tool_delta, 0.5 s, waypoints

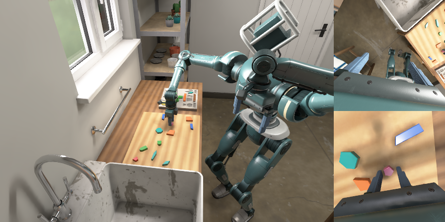R 7 854 1067, 1 100 1, 32 -1 95, 39. L 271 436 551, 0 100 0, -44 0 90, 110. Base. Camera 887, -2 58 81, 100 3 0

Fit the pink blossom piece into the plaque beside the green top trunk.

R500500504500500500500 L500501500 B501500500
